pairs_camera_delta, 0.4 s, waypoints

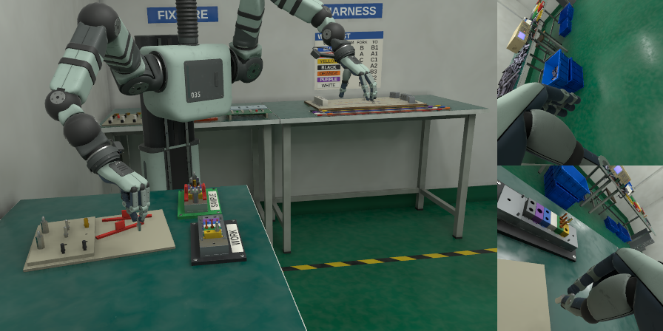R -219 101 907, 10 97 24, 88 3 -47, 0, tips 13 31 104, 14 46 105, 5 37 57, -8 35 50. L 315 -207 1351, 3 96 28, -66 -19 73, 81, tips 13 10 103, 18 -89 104, 3 -89 105, -11 -90 102. Base. Camera 416, -3 -96 -27

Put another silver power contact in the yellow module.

R: position x=+98 y=-12 z=-9 rotation rx=-0.1 ry=+0.0 rz=-0.1 grip=+1 thumb thumb_x=+1 thumb_y=+4 thumb_z=-1 index index_x=+1 index_y=-4 index_z=-1 middle middle_x=+0 middle_y=+0 middle_z=+0 ring ring_x=+0 ring_y=+0 ring_z=+2 | L: position x=+0 y=+0 z=+0 rotation rx=-0.1 ry=+0.0 rz=+0.0 | base forward=+0 left=+0 turn_left=+0.0
